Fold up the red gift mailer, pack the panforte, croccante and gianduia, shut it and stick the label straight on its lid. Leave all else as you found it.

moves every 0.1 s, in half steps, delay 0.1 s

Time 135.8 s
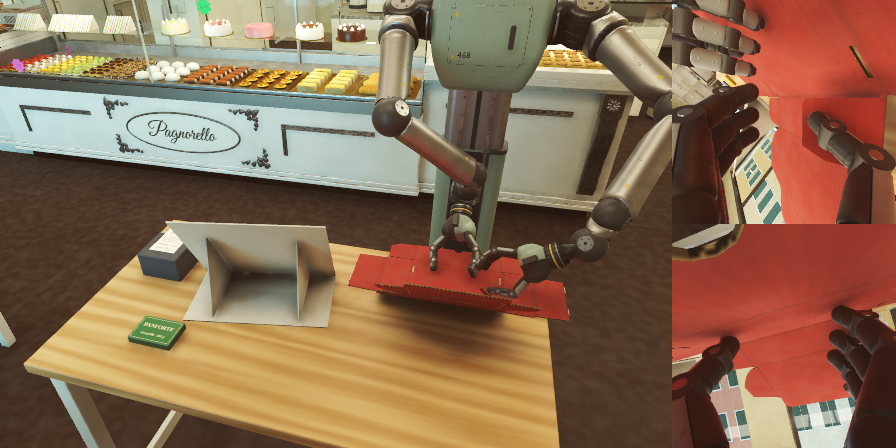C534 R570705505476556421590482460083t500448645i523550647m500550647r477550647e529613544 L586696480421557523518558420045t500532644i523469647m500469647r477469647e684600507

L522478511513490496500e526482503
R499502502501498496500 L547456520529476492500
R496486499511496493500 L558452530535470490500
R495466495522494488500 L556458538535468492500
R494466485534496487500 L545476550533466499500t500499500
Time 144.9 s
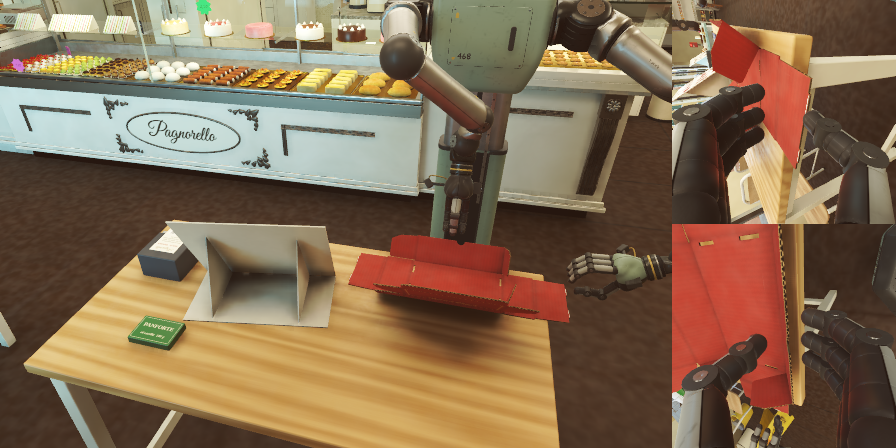C534 R573688526489591459526542587031t500475645i523524646m500524647r477524647e532573531 L643703483416547526545588486035t500527645i523474647m500474647r477474647e706603520

hold
hold
R499522496501500502500t500503500i500498500m500497500r500497500e488530503
R497544488t500505500i500495500m500495500r500495500e476558511
R491548482t500505500m500495500r500495500e465562516
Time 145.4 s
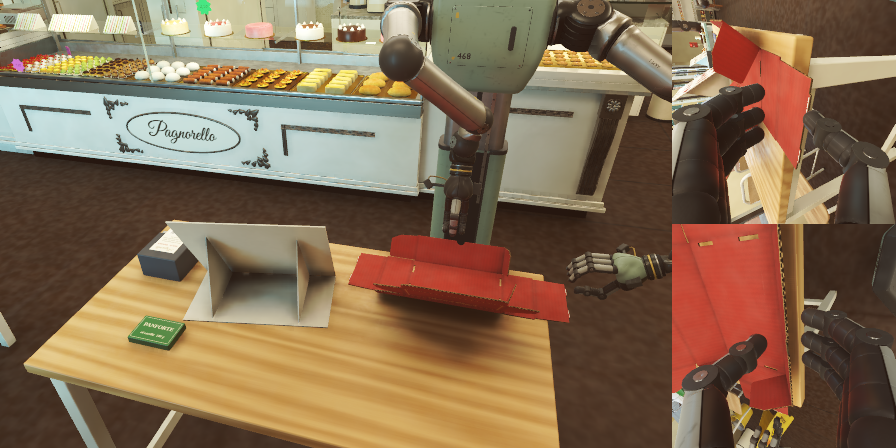C534 R573690526488591459526542587030t500475645i523524646m500523647r477524647e531575531 L643702483416547526545588486035t500527645i523474647m500474647r477474647e706603521

R490542478498500501500t500505500i500495500m500495500r500495500e467554515
R492526488t500505500i500495500m500495500r500495500e480532510
Rt500505500i500495500m500495500r500495500e493510504
Rt500505500i500495500m500495500r500495500
Rt500505500i500495500m500495500r500495500
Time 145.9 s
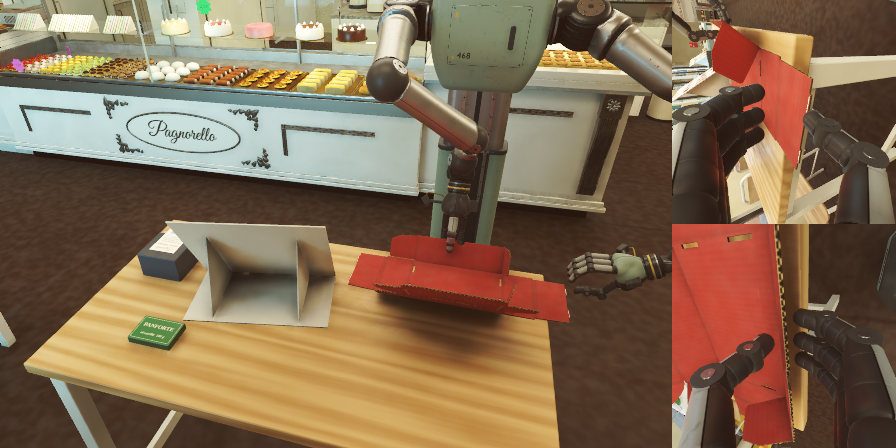C534 R571699522487590459526543587015t500482645i523516647m500516647r477516647e525586534 L643702483416547526545588486035t500527645i523474647m500474647r477474647e706603521

Rt500505500i500495500m500495500r500495500
Rt500505500i500495500m500495500r500495500
R498498501t500505500i500495500m500495500r500495500 L499498502
Rt500505500i500495500m500494500r500494500
R499498502t500505500i500495500r500495500
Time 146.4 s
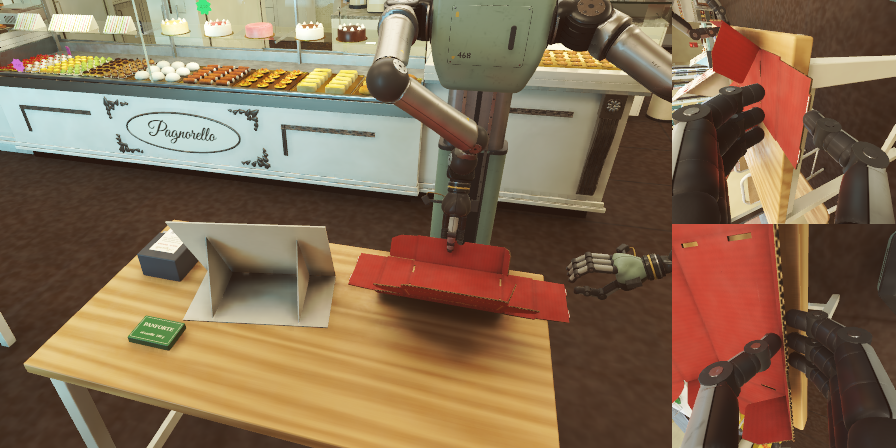C534 R571699522487590459526543587001t500489645i523509647m500508647r477509647e525586534 L643702483416547526545588486035t500527645i523474647m500474647r477474647e706603521

Rt500506497i500498498m500497498r500497498
Rt500517491i500493496m500492495r500492495
Rt500526484i500488494m500487493r500487493
R497488497506500498500t500527483i500486494m500485493r500486493
R495470489513500496500m500484493r500485493
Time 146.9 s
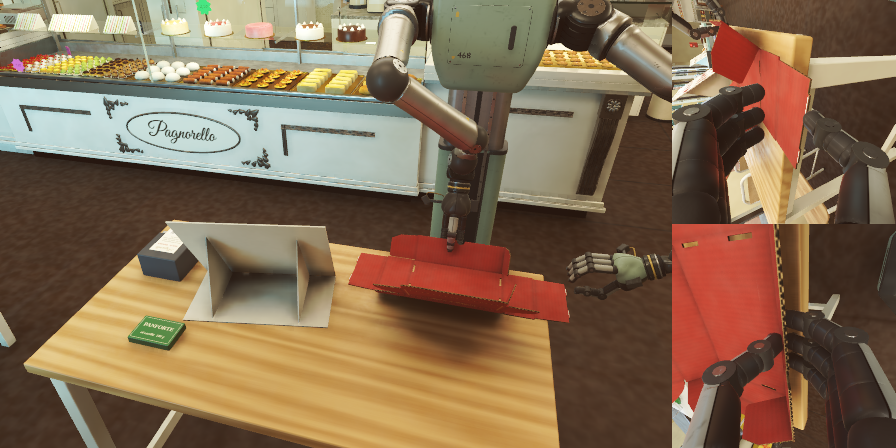C534 R571699522487590459526543587000t500492645i523507646m500507646r477507646e525586534 L643703483416547526545588486035t500527645i523474647m500474647r477474647e706603521

R493458483517500495500
R493456483519500495500i500486493
R493456483519500493500
R493456483519500493500
R494464487515500496500 L489498505
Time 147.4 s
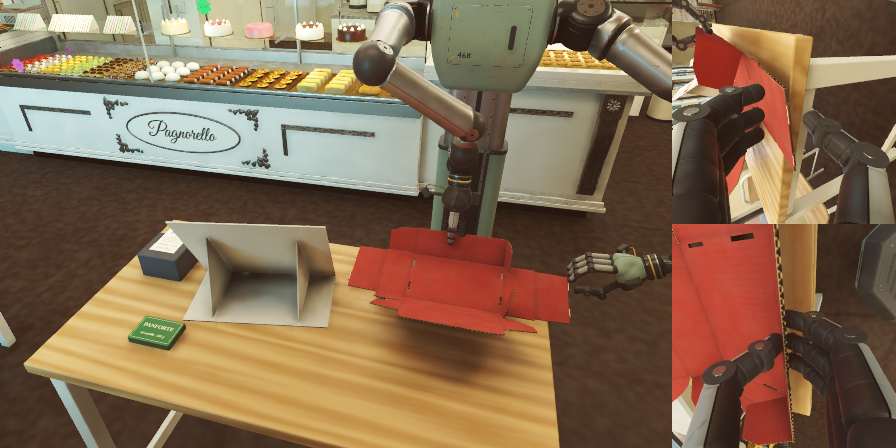C534 R570689517492596474528528592000t500492644i523507646m500507646r477507646e516576535 L643702483416547526545588486035t500527645i523474647m500474647r477474647e706603521

L470498512500498500500
R498496501 L457498516
L455498517
R496504501510500497500 L462498513
R495512497529500492500 L481498507
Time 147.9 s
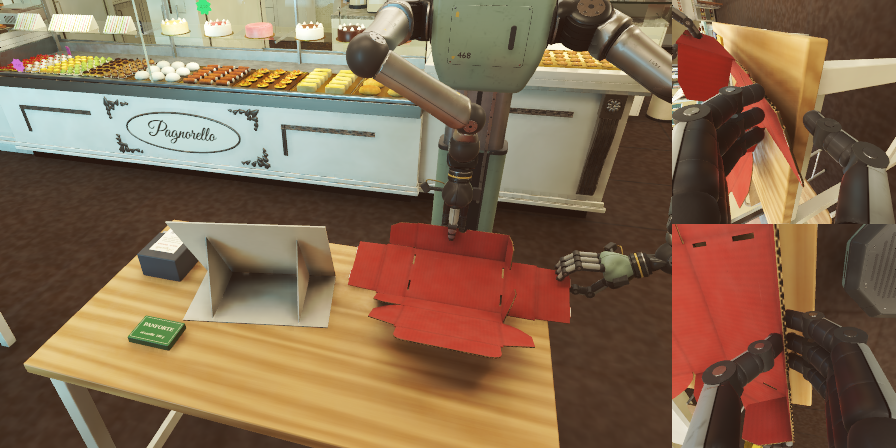C534 R569684516494598480528521594000t500492644i523507646m500507646r477507646e513572536 L635703485415547525545588486035t500527645i523474647m500474647r477474647e706603521

R496518495540500487500
R496518493544502486500
R496518493542500488500
R496520495542500488500
R496520495544500486500
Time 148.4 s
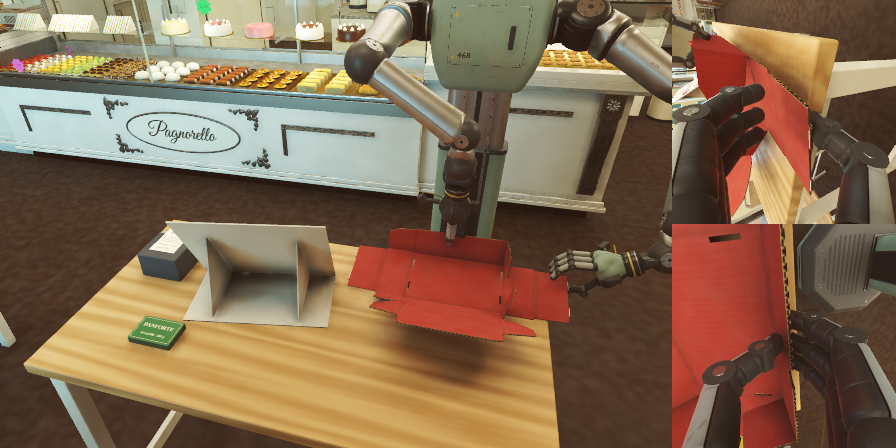C534 R569690514505598519528481594000t500493644i523507646m500507647r477507646e515579535 L633703486415547525545588486035t500527645i523474647m500474647r477474647e706603521

R495522497546500485500
R496522499540500489500t500524485i500485493m500483491
R498522499531500491500
R500522500
R502522506494500502500
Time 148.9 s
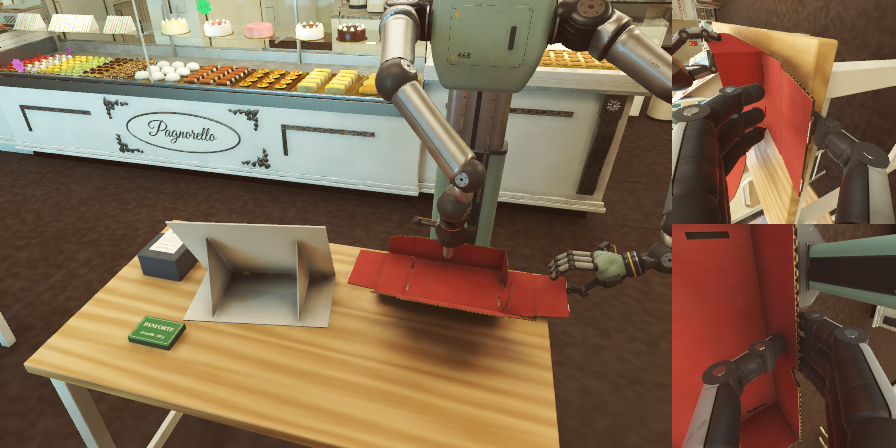C534 R568695513515585551524447581000t500493643i523508647m500508647r477508647e532588533 L633703486415547525545588486036t500528645i523474647m500474647r477474647e706603521

R499518511488502503500
R498510509492502502500t500522487i500483491m500481490r500483491
R498510507
hold
Rt500520489i500482491r500481491
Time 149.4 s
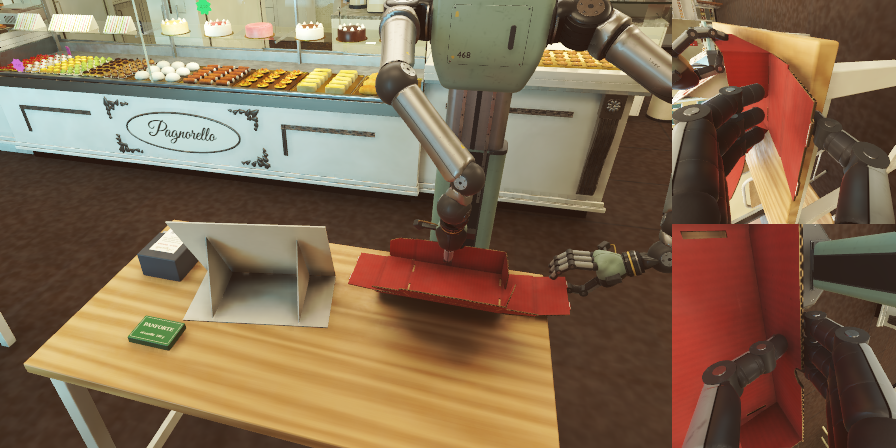C534 R569698514514587547526451584000t500495642i523509647m500509647r477509647e530589533 L633703486415547525545588486036t500528645i523474647m500474647r477474647e706604521

hold
hold
L496496501
hold
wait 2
Rt500519490i500481491m500480489 L483460498501502502500e506476492
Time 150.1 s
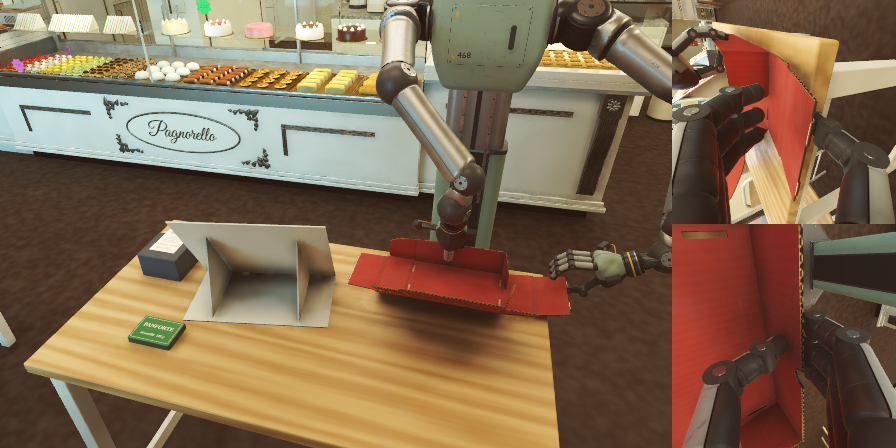C534 R569698514514587547526451583000t500495642i523509647m500509647r477509647e530589533 L633703486415547525545588486036t500528645i523474647m500474647r477474647e706604521

L468422496501502504500e519456493
L455412494502502506500
L445420495503502510500t500499500
L432430496506500515500
L424442496507500519500
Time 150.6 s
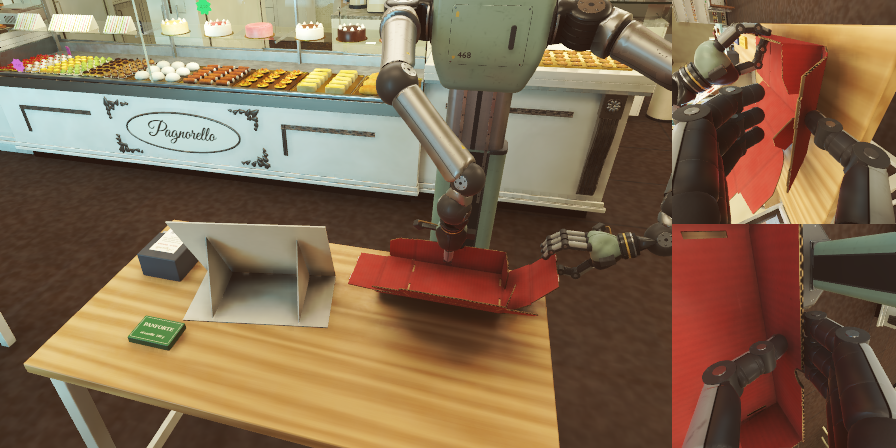C534 R569698514514587547526451583000t500495642i523509647m500509647r477509647e530589533 L622684484413541527539591487037t500529645i523474647m500474647r477474647e709596520

L415460501506502523500t500498500
Rt500518491m500479489r500481490 L412478506507500525500
L428504510505500517500
L451524509
L481530505497498490500
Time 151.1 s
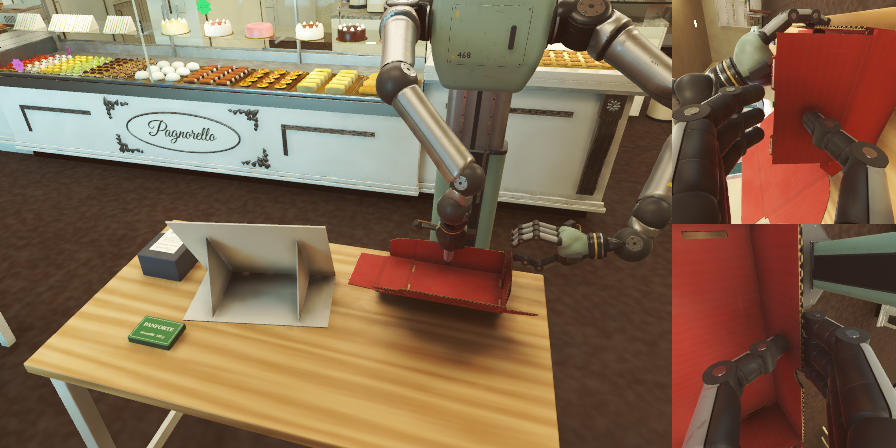C534 R569698513514587547526451583000t500495642i523509647m500509647r477509647e530589533 L601678484407524529523597493035t500527645i523474647m500474647r477474647e702604518

L504528501493498475500
L512526499489500468500t500501501
L514526498491500467500t500502500i500506499r500504499
L512524499494498477500i500510498m500506499r500508499
Lt500499500i500506498m500505498r500506498
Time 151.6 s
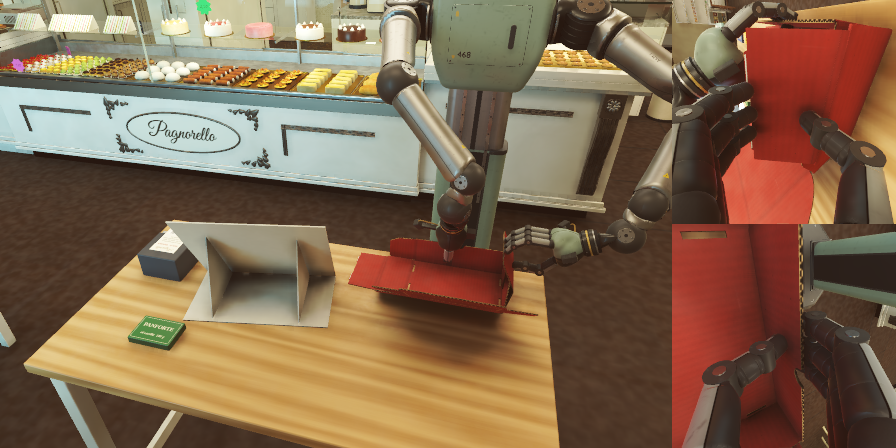C534 R569698514514587547526451584000t500495642i523509647m500508647r477509647e530589533 L602683484414544526542590486038t500523644i523464648m500467648r477466648e701600515

Rt500517492i500481490r500480490 L501516502501500496500t500494499i500509498m500508498r500508498
Lt500488497i500513497m500512497r500512497
Lt500482494i500518496m500517496r500518496
Lt500477491i500522495m500521495r500521495
Lt500485494i500519496m500518496r500518496
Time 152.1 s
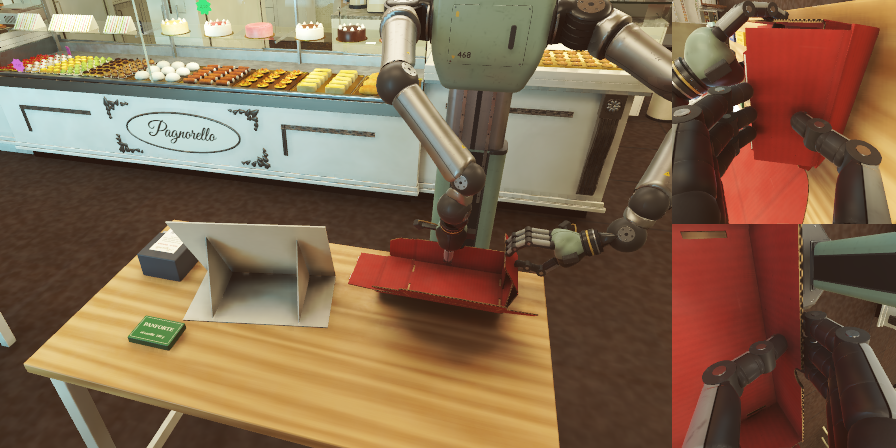C534 R569698514514587547526451584000t500495642i523509647m500508647r477508647e530589533 L603684484415546526544589485023t500511640i523467647m500470647r477469647e701599515

Lt500499500i500508498m500508498r500508498
Lt500510505i500498501m500497501r500498501
Lt500523509i500496503m500493504r500495503
Lt500529509i500495502m500492503r500492503
Lt500528506r500495501
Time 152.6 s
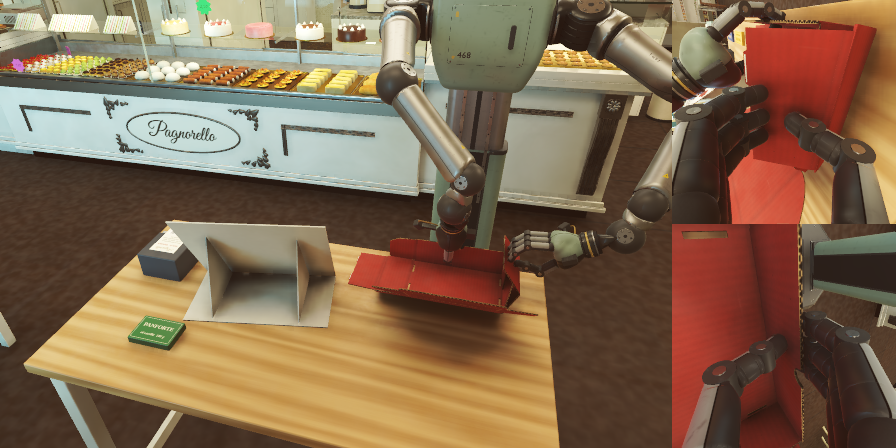C534 R569698513514587547526451583000t500495642i523509646m500508647r477508647e530589533 L603686484415547526544588486018t500514642i523476646m500478646r477477646e701599515

L496500499495502504500t500519503i500499500m500499500r500499500e492496494
Rt500516493i500480490m500478488 L493504491484506509500t500515501i500497500m500497500r500497500
L493512483477508513500t500518501i500494500m500494500r500494500
L491516482473510514500t500523500i500491500m500490500r500491500
L488518480472510512500t500529500i500488500m500489500r500489500
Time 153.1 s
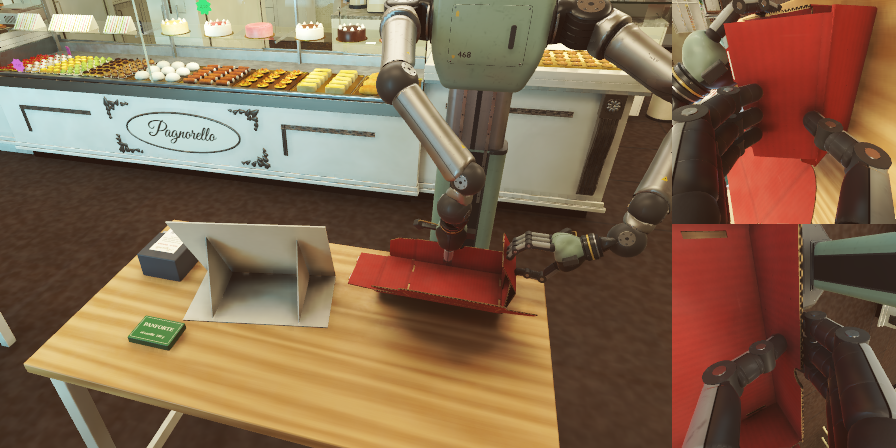C534 R569698514514587546526451584000t500494643i523509647m500508647r477508647e530589533 L602686482413543525537589473038t500527643i523471647m500471647r477471647e699599514

L485522477470510510500t500536500i500488500m500488500r500489500
L482518474472510512500t500523499i500488500m500488500r500488500
L487512466476508511500t500504500i500487500m500489500r500489500
L486514458480506512500t500495501i500489500
L482516443487502512500t500493501i500493499
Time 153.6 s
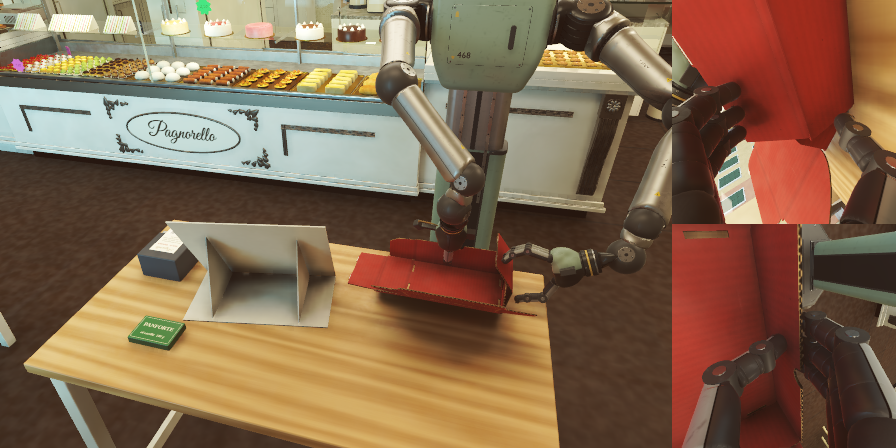C534 R569698513514587547526451583000t500494643i523509646m500508647r477508647e530589533 L599690473411540523524583449084t500556644i523452647m500454647r477454647e692603512

L477516438492500515500
L469516448494500516500
L466512474494502516500i500502500
Rt500515494 L469502509492506515500t500499500i500504501
L482490532485512513500i500506501
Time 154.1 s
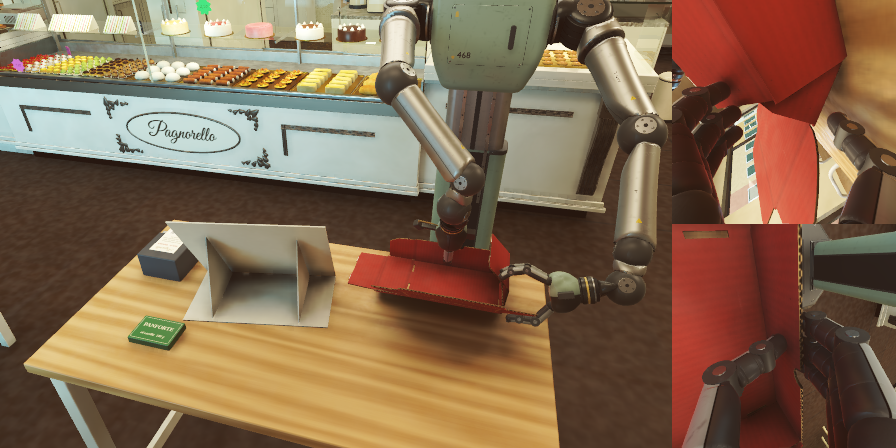C534 R569698513514587547526451583000t500494643i523509646m500508647r477508647e530589533 L592694462407528523510581443080t500550645i523446646m500452647r477452647e670616512

L500480546475518509500i500506501
L508478550469520502500t500496501i500502501m500501500r500501500
L503484549469514492500t500493501i500502501m500502500r500503500
L497496542470506481500
L491510529469500471500t500493500i500503500m500503500
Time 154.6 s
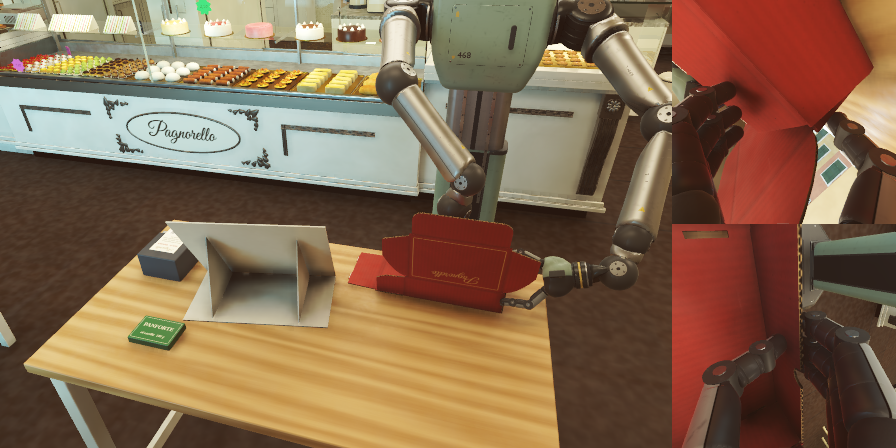C534 R569698513514587547526451583000t500494643i523509647m500508647r477508647e530589533 L592691473410534528501565424079t500550645i523450647m500453647r477454647e680608510

L490514517476498471500t500493500i500503500r500502500
Ri500480489m500477487r500479489 L494510510487498483500t500493500i500504500m500503500r500503500
Lt500495500r500502500
Lt500497500i500502500m500501500
Lt500499500i500501500m500499500r500499500
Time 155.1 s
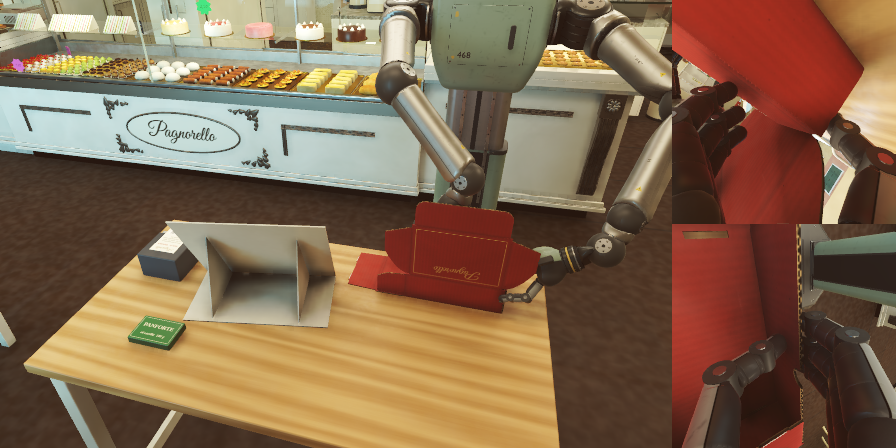C534 R569698513514587547526451583000t500494643i523509646m500508647r477508647e530589533 L591693475417551521511552415072t500546645i523451647m500456647r477457647e685598507

L504504505501494496500m500498500r500498500
L509504504499482488500t500504500i500498500m500494500r500494500
L513502501495472483500t500509500i500494500m500489500r500489500e533478506
L513500496493470481500t500511500i500493500m500489500r500489500e530474504
L512500497494476485500
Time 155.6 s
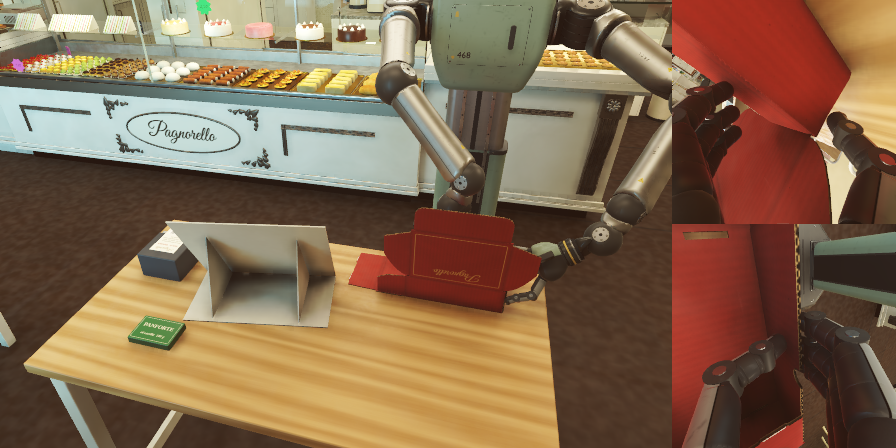C534 R569698513514587547526451584000t500494643i523508646m500508647r477508647e530589533 L593693474420559508527548417085t500552645i523446647m500449647r477449647e690595508

L506500498497486490500i500497500
hold
hold
hold
L499498513510486491500t500495500i500504501m500502500r500502500
L502498522521472480500t500491500i500508501m500505500r500506500
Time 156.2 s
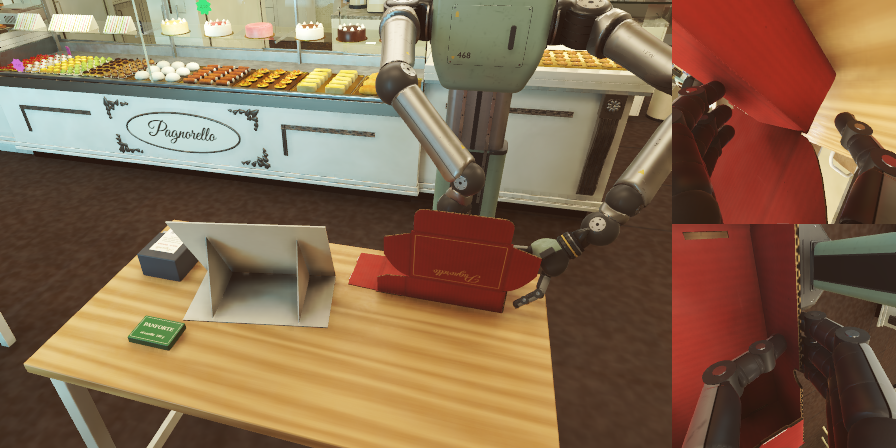C534 R569698513514587547526451584000t500494643i523508646m500508647r477508647e530589533 L595693474423564500537545419097t500558645i523441646m500444647r477444647e694592509

L503498524525470477500t500488500i500511501m500509500r500509500
L502498522525472479500i500512500m500511500r500511500
L500498523529472477500i500511500m500511500r500511500
L498500523530474475500t500496500i500511500m500511500r500511500
L498500523531476471500t500496500i500512500m500511500r500512500
